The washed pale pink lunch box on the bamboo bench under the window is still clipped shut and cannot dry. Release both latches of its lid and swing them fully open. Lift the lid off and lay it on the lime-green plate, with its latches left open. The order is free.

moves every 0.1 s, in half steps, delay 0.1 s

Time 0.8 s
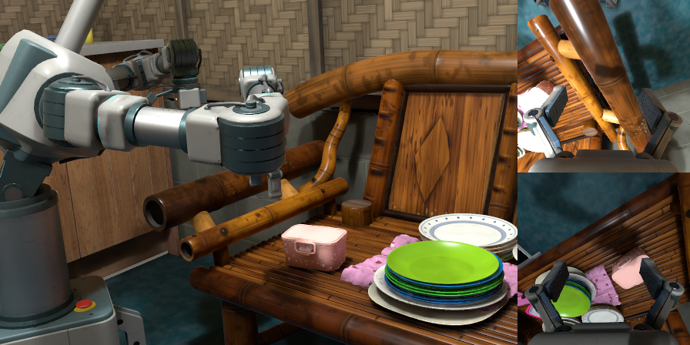C515 R496590553500600500463500593096e490546469 L450577631500600500464500593096e410538695

B539532538
B532527532
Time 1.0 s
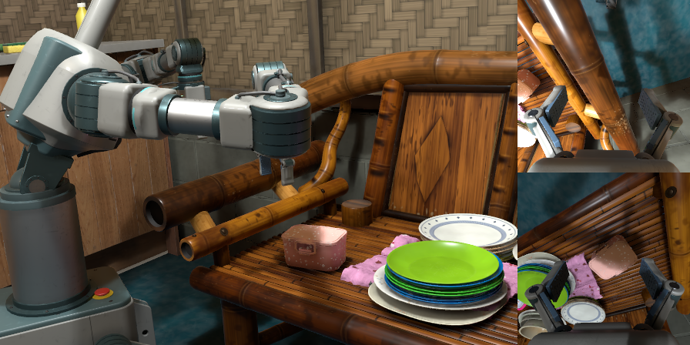C515 R502590572500600500457500590096e501546488 L451577647500600500458500591096e408538709

B523519523
B512510513
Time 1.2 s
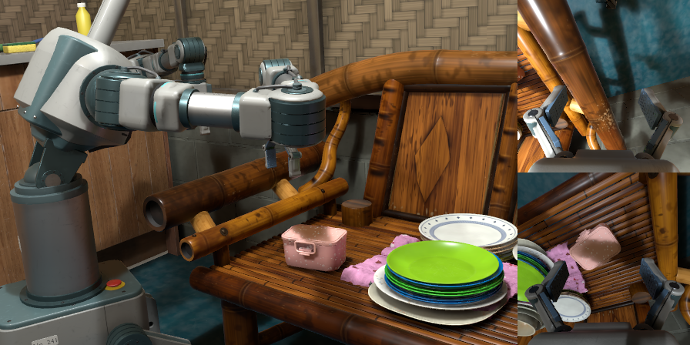C515 R505590586500600500453500588096e509546503 L451577658500600500454500589096e405538719

hold
hold
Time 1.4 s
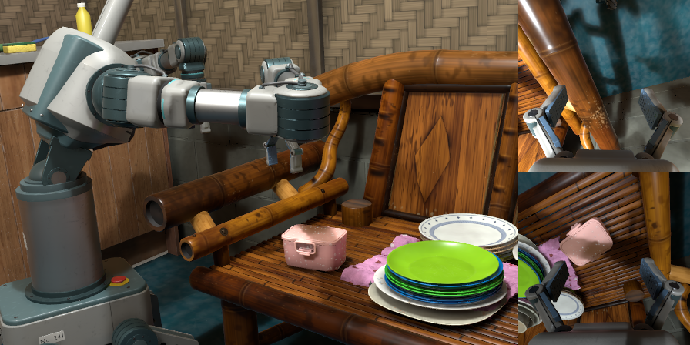C515 R506590590500600500452500588096e512546509 L450577662500600499453501588096e404538724

hold
hold
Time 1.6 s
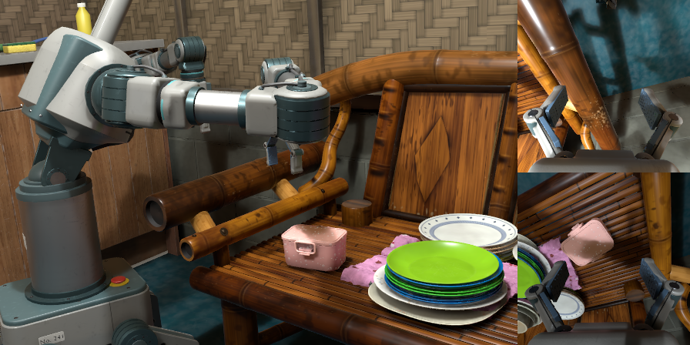C515 R506590589500600500452500588096e512546509 L450577660500600500453500588096e404538723

hold
hold
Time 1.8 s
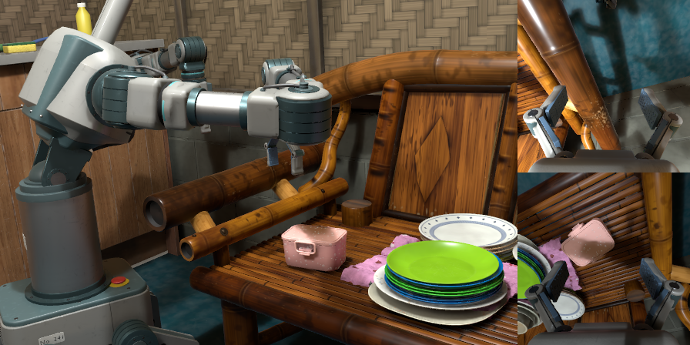C515 R506590589500600500452500588096e512546509 L450577660500600500453500588096e404538723

hold
hold
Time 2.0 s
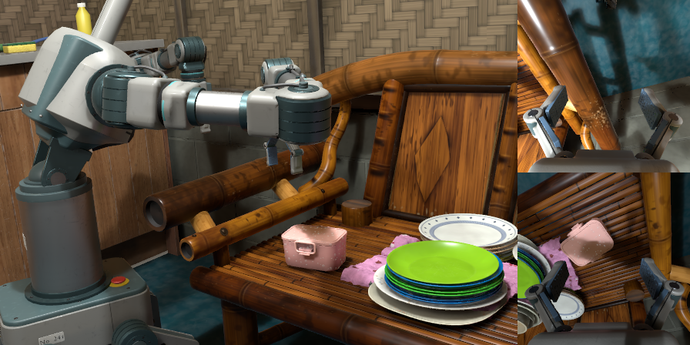C515 R506590589500600500452500588096e512546509 L450577661500600500453500588096e403538724

hold
R517506506498490503467
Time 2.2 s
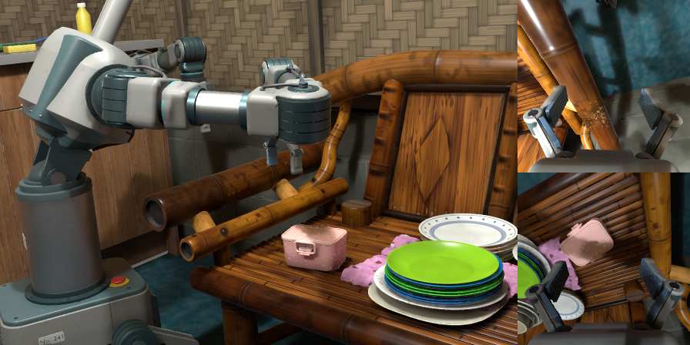C515 R506590589500600500452500588096e512546510 L450577661500600500453500588096e403538724

R536518513494480506500
R549532519490474508500
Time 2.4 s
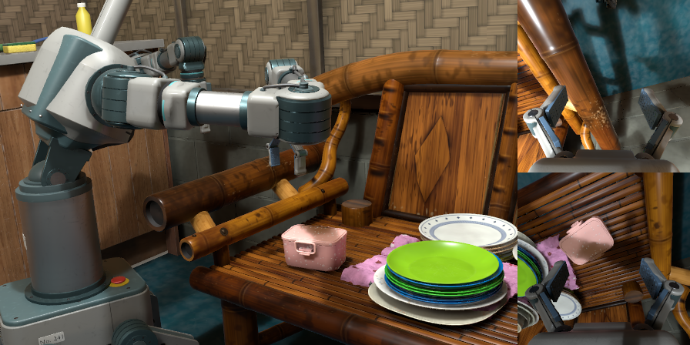C515 R508592590498600499447500585093e512546510 L450577661500600500453500588096e403538724

R555540521489468510500
R557548519488466511500
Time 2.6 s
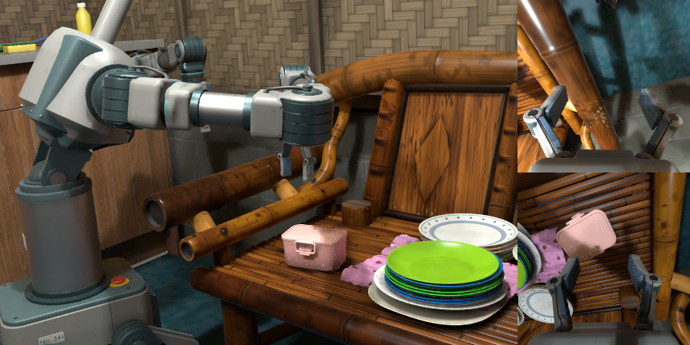C515 R514596593495600494438501579063e513548514 L450577661500600500453500588096e404538724

R552554519488466511500
R546558517489466510500
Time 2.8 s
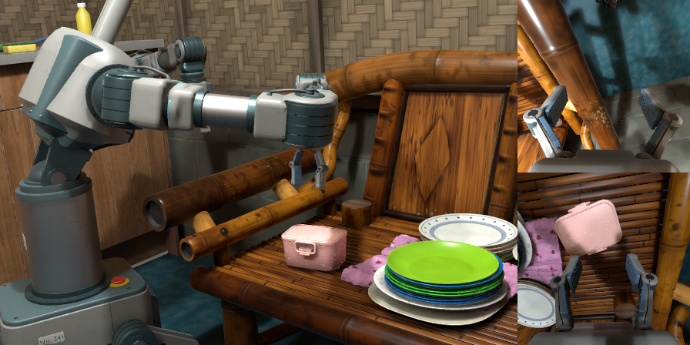C515 R521602595491599489429501570063e515550519 L450577661500600500453500588096e404538724

R541560514492466509500
R530556509492470509500e502518549
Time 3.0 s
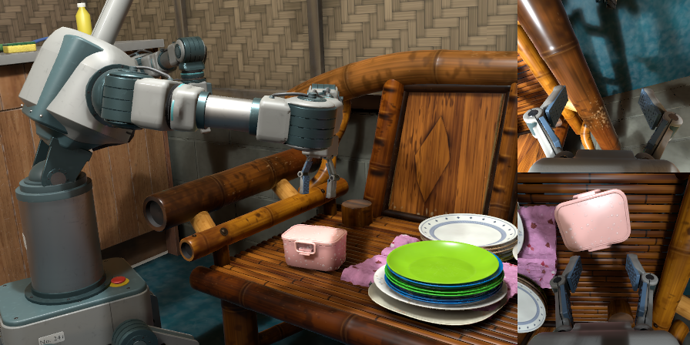C515 R526609597488598484420500560063e516552525 L450577661500600500453500588096e404538724

R519546507492476505500e502514542
R510524504497486501500e500510526
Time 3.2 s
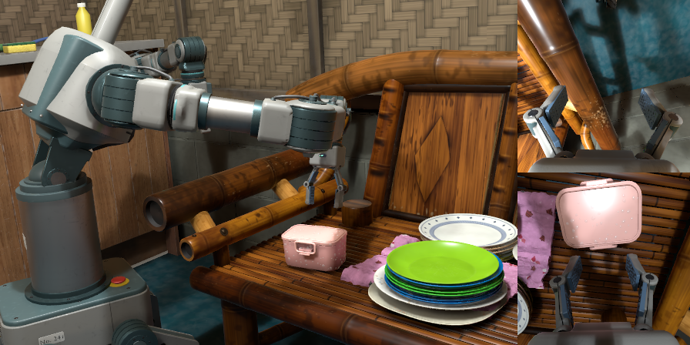C515 R529615598486597479414499551063e516554530 L450577661500600500453500588096e404538724

R503506499500496500500
hold
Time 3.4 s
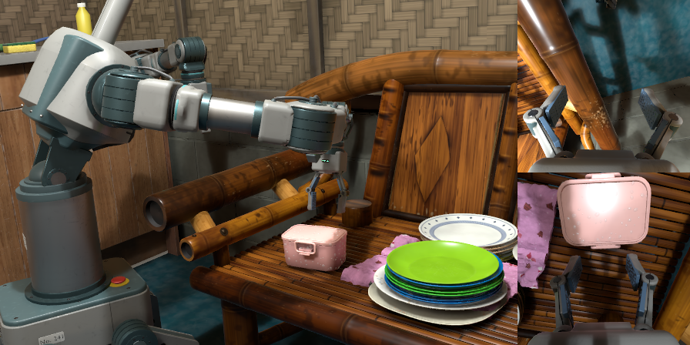C515 R530618598486596477412499548063e516555532 L450577661500600500453500588096e404538724

hold
hold
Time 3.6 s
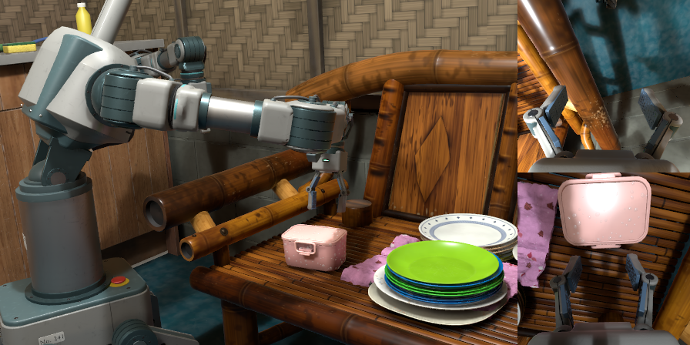C515 R530617598487597478412499548063e516555532 L450577661500600500453500588096e403538724

hold
R497494501
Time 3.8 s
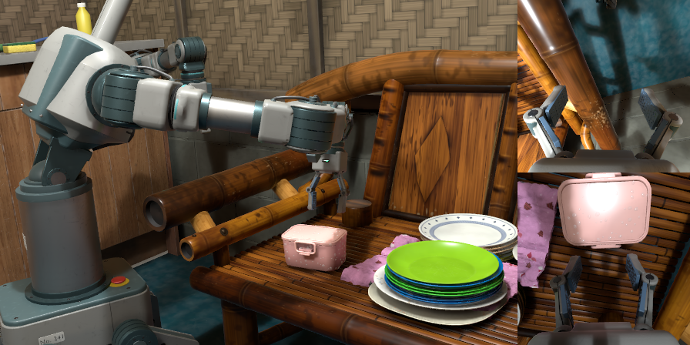C515 R530617598487597478412499548063e516555532 L450577661500600500453500588096e403538724

R497494501
R497494501
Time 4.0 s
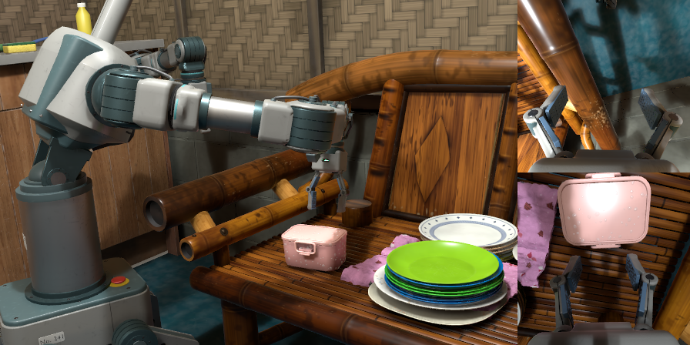C515 R530617598487597478412499548063e516555532 L450577661500600500453500588096e403538724

hold
hold
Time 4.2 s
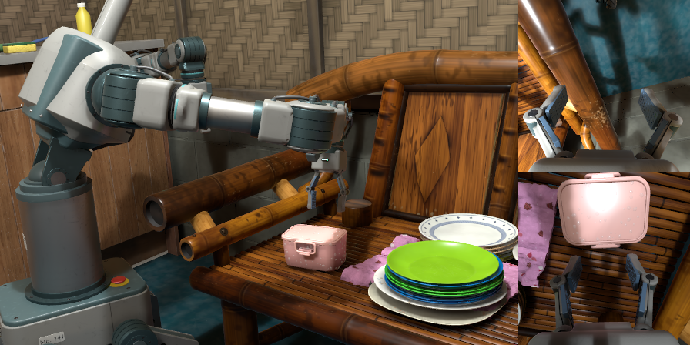C515 R529617598487597478412499548063e516555532 L450577661500600500453500588096e403538724

hold
R498512496504500498500
R495528492505500496500
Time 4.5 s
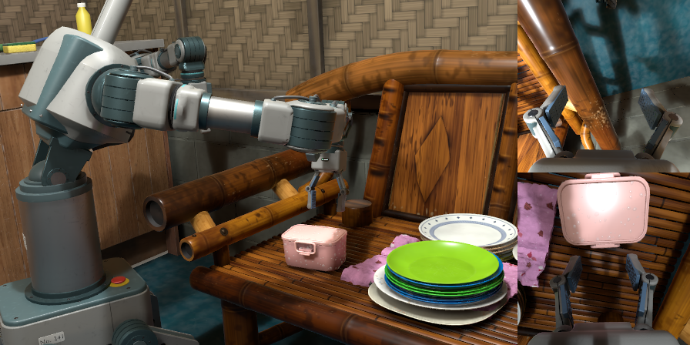C515 R529617598487597478412499548063e516555532 L450577661500600500453500588096e403538724

R493538489508500495500
R493542489510500495500
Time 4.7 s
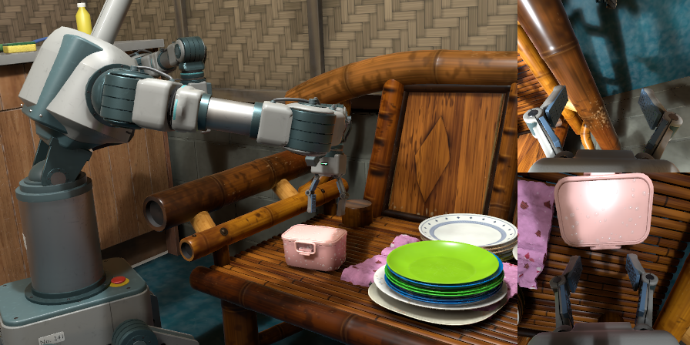C515 R529620598488597480412499548063e515557531 L450577661500600500453500588096e403538724

R493534489510500495500
R493522489
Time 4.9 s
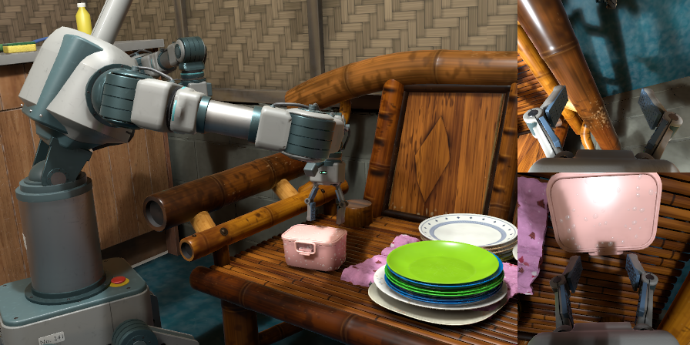C515 R528625596490598483412499548063e514559528 L450577661500600500453500588096e403538724

R494516491503500499490
R495516492500500500490
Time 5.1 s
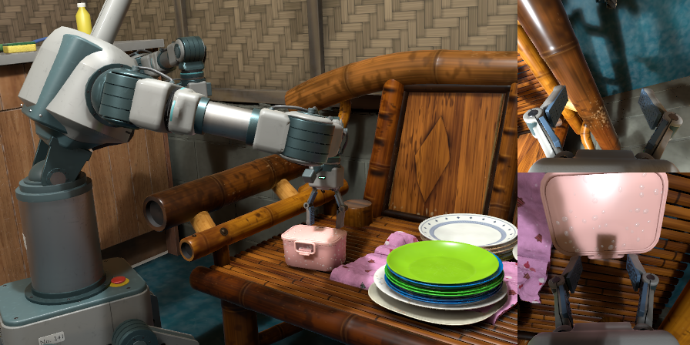C515 R528626596492599486412499548064e514560526 L450577661500600500453500588096e403538724

R495514492499500502490
R495518492499500502490
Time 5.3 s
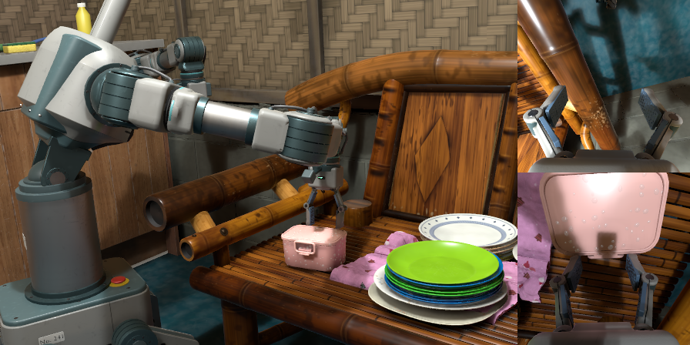C515 R528626596493599487412500548060e514560525 L450577661500600500453500588096e403538724

R495518492499500502490
R494518491499500502490
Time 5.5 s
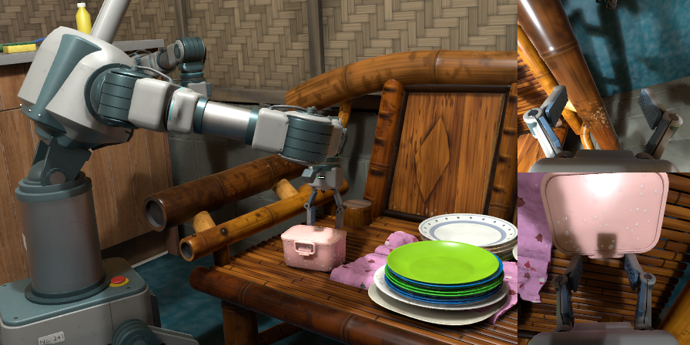C515 R528626596492599486412500548058e514560526 L450577661500600500453500588096e403538724

R495520492500500500490
R495520492
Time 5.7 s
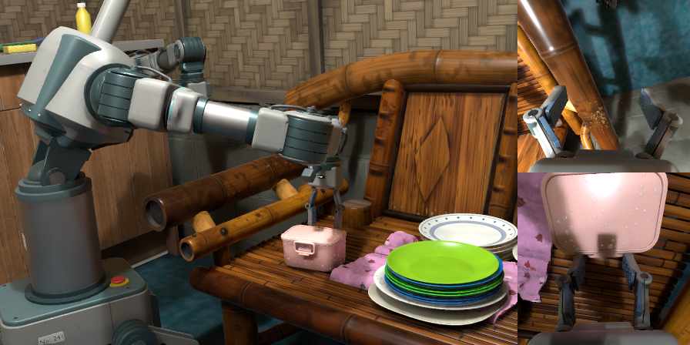C515 R528626596492599486412500548053e514560526 L450577661500600500453500588096e403538724

R496520491500500500494
hold
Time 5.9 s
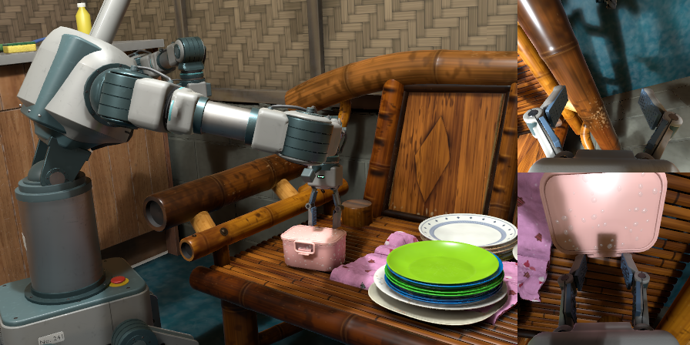C515 R528626596492599486412500547049e514560526 L450577661500600500453500588096e403538724

R496520491499500502493
R496520491499500502504
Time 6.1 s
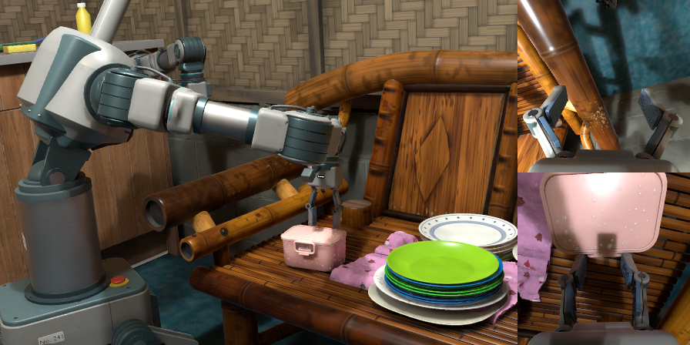C515 R528626596493599486412500547049e514560526 L450577661500600500453500588096e404538723

hold
R497518493
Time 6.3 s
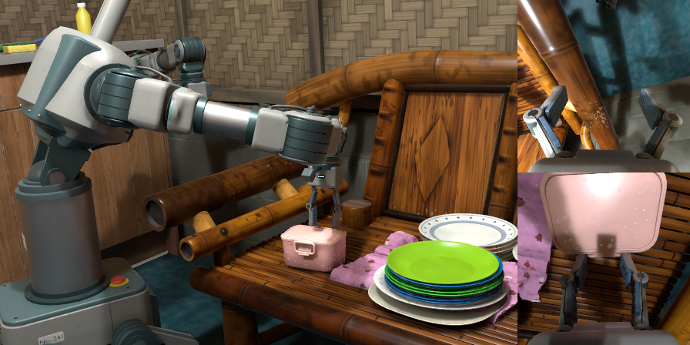C515 R528626596492599486412500547047e514560526 L450577661500600500453500588096e404538724

R498508499
R500502504499500502517
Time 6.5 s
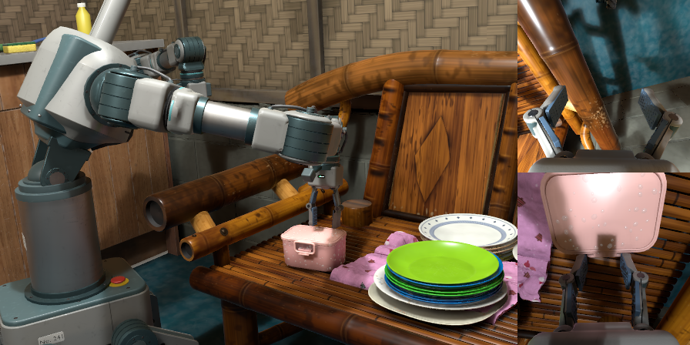C515 R528625596492599486412500547047e514560526 L450577661500600500453500588096e404538723

R501494513496500502500
R503490514
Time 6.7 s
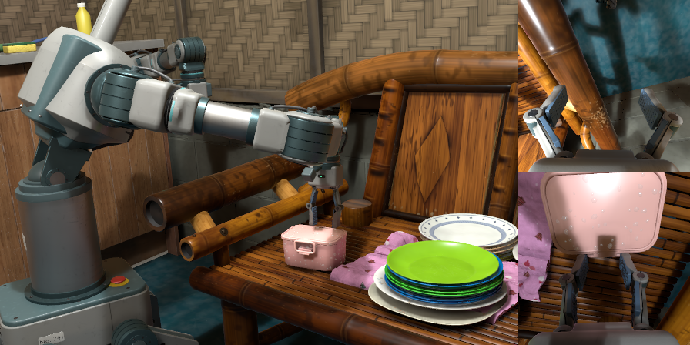C515 R528626597491599485412499547052e514560527 L450577661500600500453500588096e404538723

R502488508
hold
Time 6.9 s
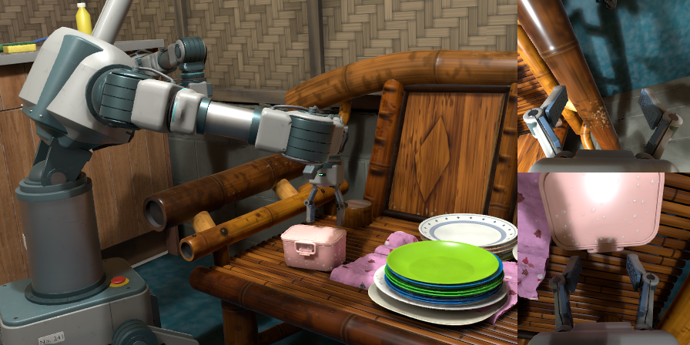C515 R529625598491598484412500547064e515560529 L450577661500600500453500588096e404538723

hold
hold
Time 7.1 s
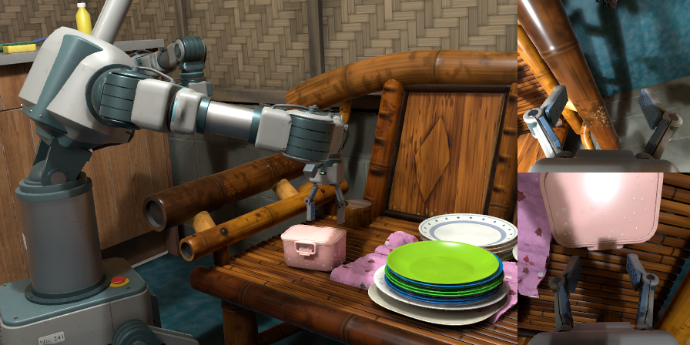C515 R529624599491598484412500547064e515559530 L450577661500600500453500588096e404538724

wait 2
R498500499
hold
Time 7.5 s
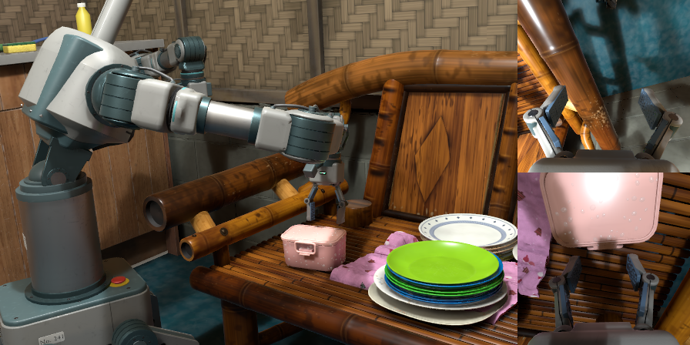C515 R529624599491598484412500547064e515559530 L450577661500600500453500588096e403538724

R498500499
hold
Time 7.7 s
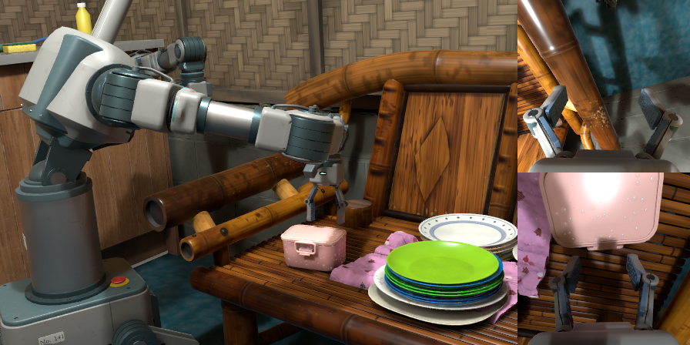C515 R529625599491598484412500547064e515559530 L450577661500600500453500588096e403538724

hold
R493512496503498499500
R489526491504496498500
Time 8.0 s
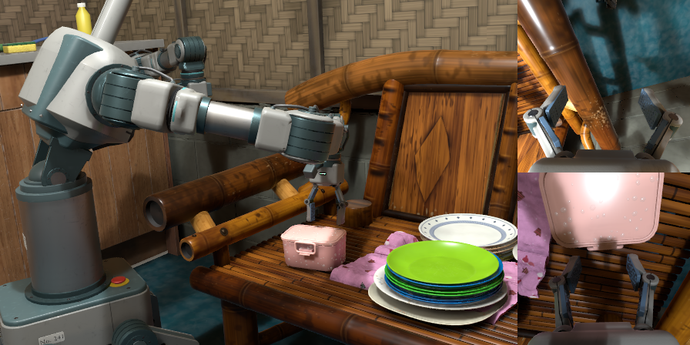C515 R529625599491598484412500547064e515559530 L450577661500600500453500588096e403538724

R489528488504496498500e496510491
R490520489
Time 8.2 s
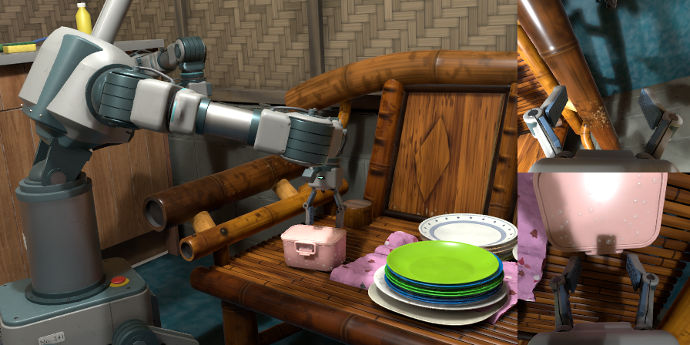C515 R528628598492599485411500546064e514561528 L450577661500600500453500588096e403538724

R494508491503498499500
hold
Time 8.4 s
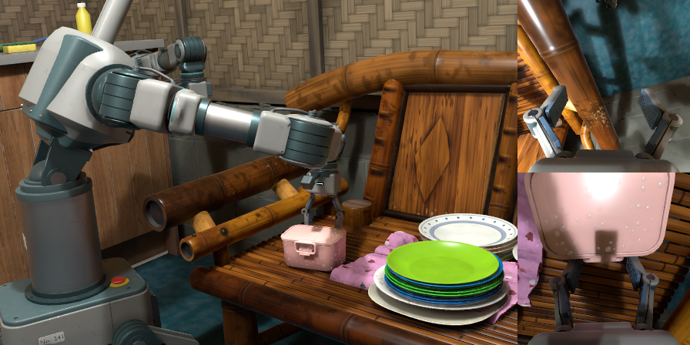C515 R527631597493599486411500545064e514561527 L450577661500600500453500588096e403538724

R498498499
R498498499500500500479
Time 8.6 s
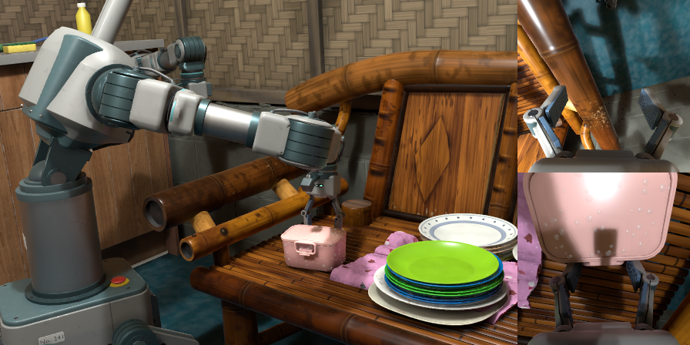C515 R527631596493599487411499545064e514561526 L450577661500600500453500588096e403538724

hold
hold
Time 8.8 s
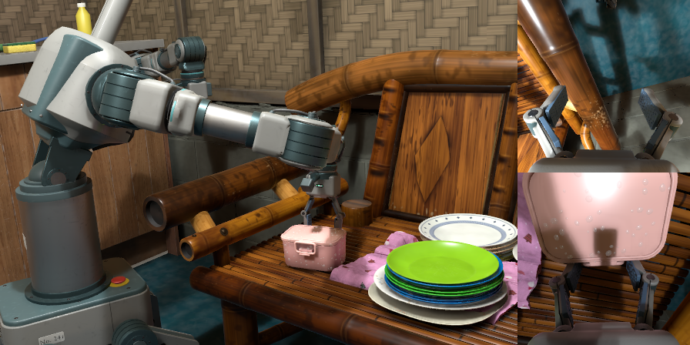C515 R527631596493599487411499545063e513561526 L450577661500600500453500588096e403538724

hold
hold
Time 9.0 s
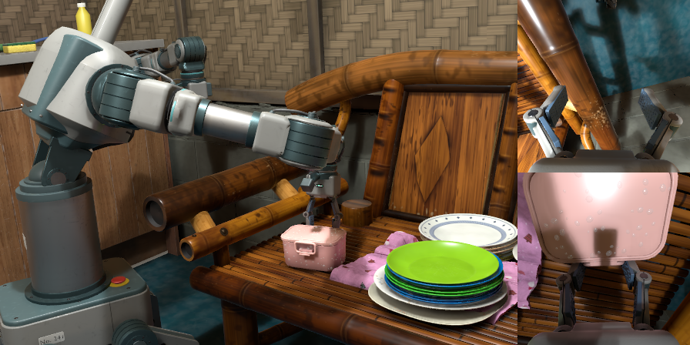C515 R527631596493599487411499545052e513561526 L450577661500600500453500588096e403538724

hold
R500498500511500493500
R499496502524500489500
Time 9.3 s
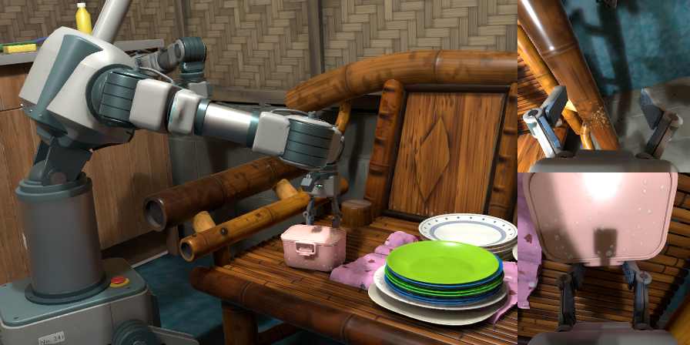C515 R527631596493599487411499545052e513561526 L450577661500600500453500588096e403538724

R500494500530500486500
R500494500534500484500
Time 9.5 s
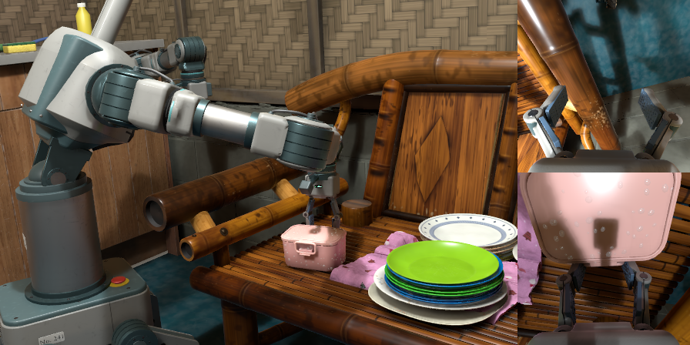C515 R527631597497600495410499545052e513561521 L450577661500600500453500588096e404538724

R500492500535500482500
R500492500534500484500
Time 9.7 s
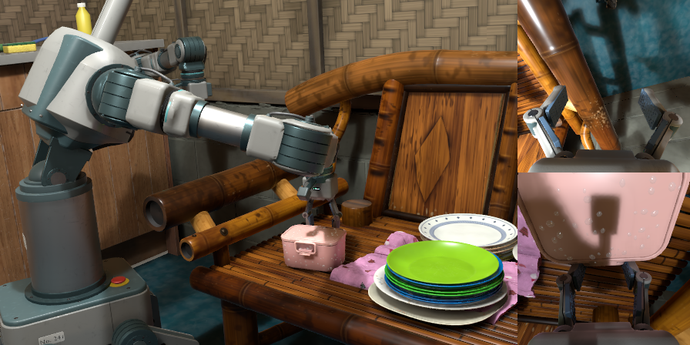C515 R527630597503600507410499545052e511562514 L450577661500600500453500588096e403538724

R500492500534500484500
R500492500534500484500
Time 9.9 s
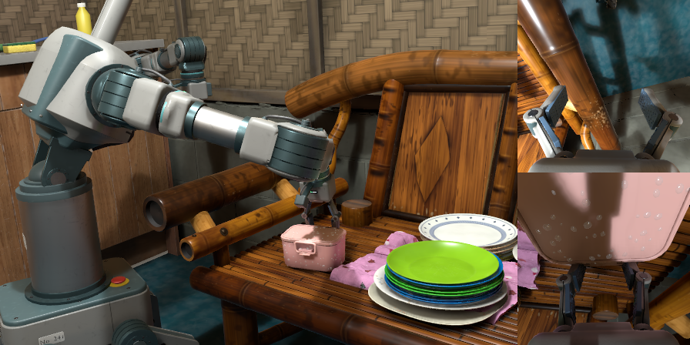C515 R527630597510597520410500545052e508562508 L450577661500600500453500588096e403538724

R497494501534500484500
R500494500534500484500
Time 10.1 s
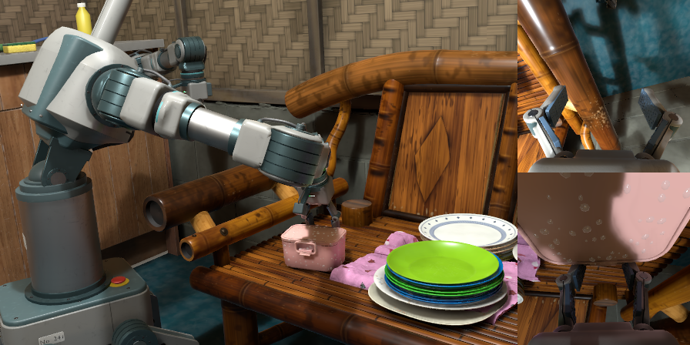C515 R527629597516593532410500545052e505562501 L450577661500600500453500588096e403538724

R500494500531500484500
R498494499527500487510
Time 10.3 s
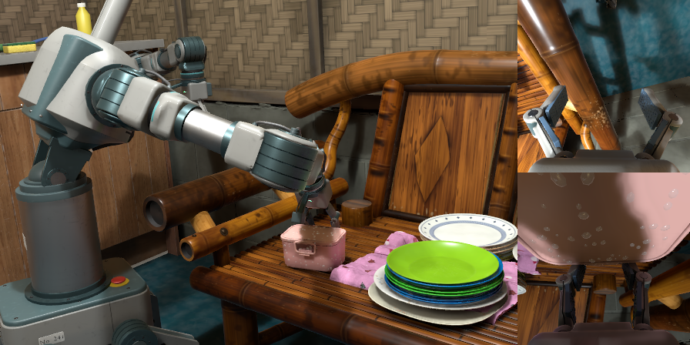C515 R527629597521587544410499545052e502563496 L450577661500600500453500588096e403538724

R498494499517500492509
hold
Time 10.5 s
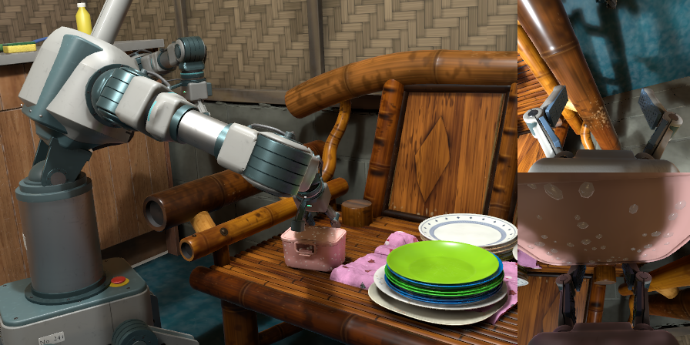C515 R527628597526581553410499544053e499563492 L450577661500600500453500588096e403538724

hold
hold
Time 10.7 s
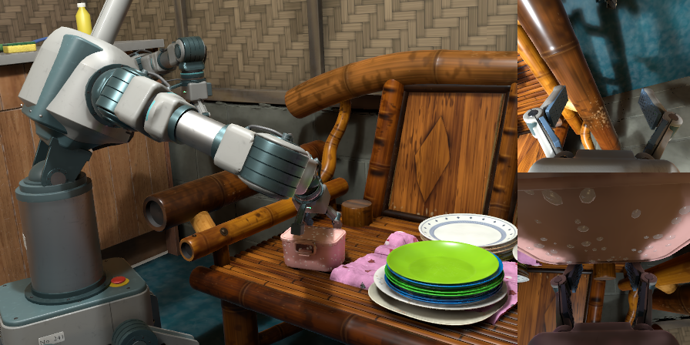C515 R527628597527579555410499544061e498563491 L450577661500600500453500588096e403538724

hold
R499498502488500504500e518496521
R499498502476500511500
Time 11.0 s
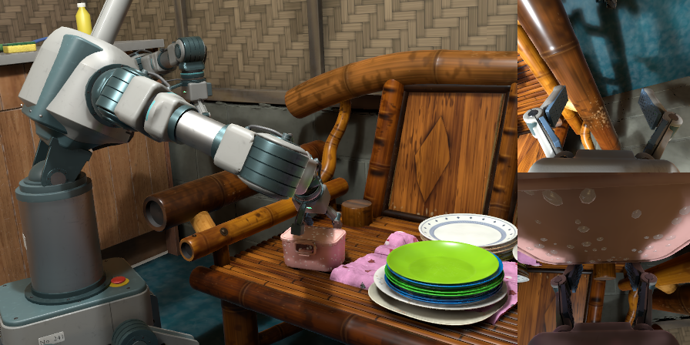C515 R527628597526579555410499544061e498563491 L450577661500600500453500588096e404538724

R499496502470500514500
R497496501466500516500
